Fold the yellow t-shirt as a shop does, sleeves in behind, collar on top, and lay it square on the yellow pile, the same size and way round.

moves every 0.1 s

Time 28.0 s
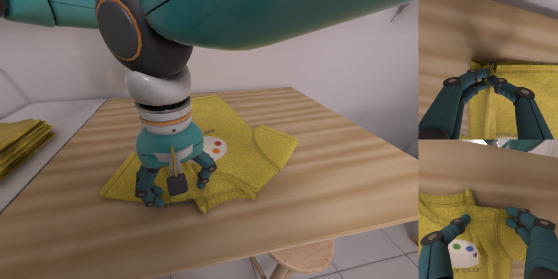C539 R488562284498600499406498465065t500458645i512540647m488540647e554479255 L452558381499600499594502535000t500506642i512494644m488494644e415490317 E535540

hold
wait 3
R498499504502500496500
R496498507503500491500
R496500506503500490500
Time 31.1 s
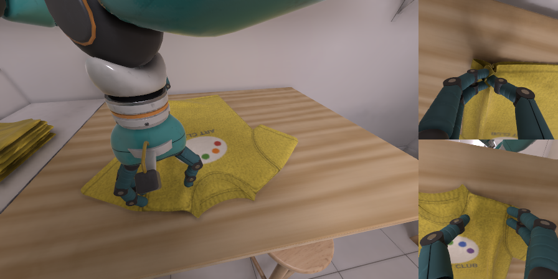C539 R482560283498600499406498465065t500458645i512541647m488541647e549479256 L452558381499600499594502535000t500506642i512494644m488494644e414490317 E535540

hold
hold
R498505500500500501500t500501500i500499500
R497509500t500505500i500497500m500497500
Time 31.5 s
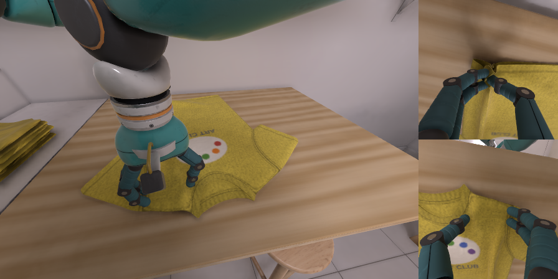C539 R482561284498600499406498465065t500458645i512541647m488541647e550480255 L452558381499600499594502535000t500506642i512494644m488494644e415490317 E535540

R498509500t500501500i500499500m500500499
R500508500t500505500i500496500m500496500
R500506500t500499500i500500499m500499500
R500504500i500501500m500499500
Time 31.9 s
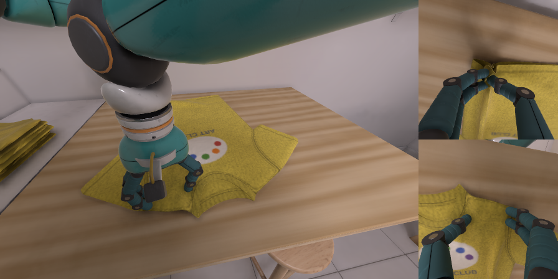C539 R482564284498600500406498465059t500461645i512538647m488538647e549482255 L452558381499600499594502535000t500506642i512494644m488494644e415490317 E535540

R500504500i500501500m500501500
hold
Rt500500501m500499500
Rt500504500i500497500m500497500
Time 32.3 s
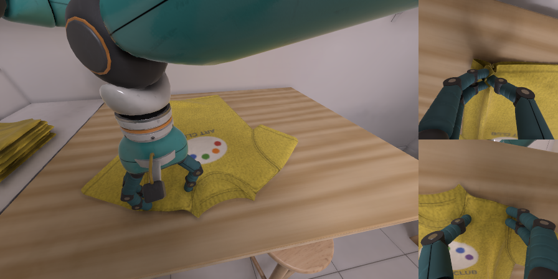C539 R482564284498600500406498465060t500461645i512539647m488538647e548482255 L452558381498600499594502535000t500506642i512494644m488494644e415490317 E535540

Rt500508499i500494499m500493499
Rt500511499i500492499m500492499
Rt500512499i500491499m500491499
Rt500511499i500492499m500492499
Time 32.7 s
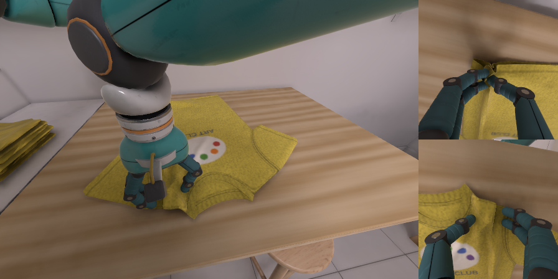C539 R482564284499600500406499465043t500471644i512531646m488530646e548482255 L452558381498600499594502535000t500506642i512494644m488494644e415490317 E535540

Rt500506500i500495500
Rt500501500i500499500m500499500
Rt500495501i500503501m500503501
Rt500492502i500505501m500506501
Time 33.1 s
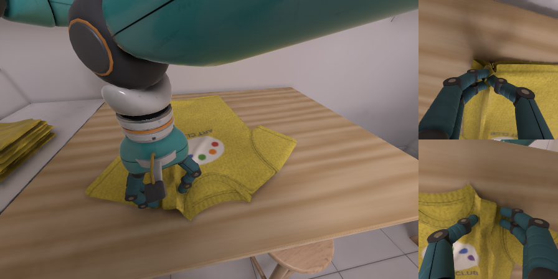C539 R482564284498600500406498465038t500473644i512529646m488528646e549482255 L452558381499600499594502535000t500506642i512494644m488494644e415490317 E535540

Rt500492502i500505501m500506501
Rt500491502m500506501
Rt500491502
Rt500491502
Rt500496501
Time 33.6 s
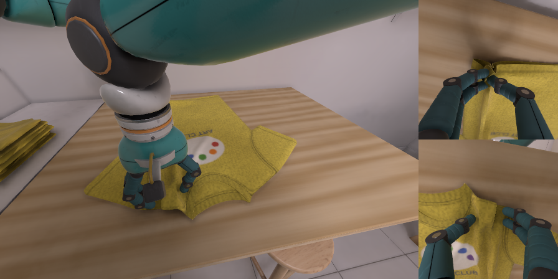C539 R482564284498600500406498465048t500468645i512533646m488534647e549482255 L452558381499600499594502535000t500506642i512494644m488494644e415490317 E535540

Rt500503501i500497500m500497500
Rt500508499i500494499m500493499
Rt500512497i500490498m500489498
Rt500514497i500489498m500488498
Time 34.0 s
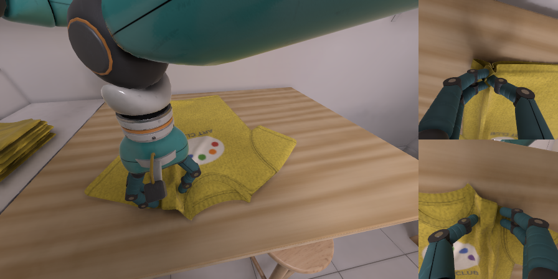C539 R482564284498600500406498465034t500476643i512526645m488527646e548482255 L452558381498600499594502535000t500506642i512494644m488494644e415490317 E535540

R499503499t500510498
Rt500504500i500496500m500496500
Rt500500501
Rt500497502i500501501m500501501
Rt500493502i500504501m500503501
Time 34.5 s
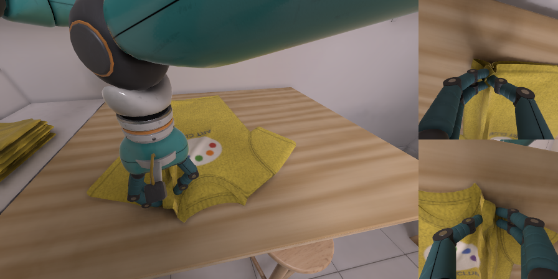C539 R482565284498600500406498465022t500482643i512521645m488522645e549482255 L452558381499600499594502535000t500506642i512494644m488494644e415490317 E535540

Rt500490503i500506502m500505502
Rt500489503m500505502
Rt500489503i500504501m500505502
Rt500490502i500503500m500505501
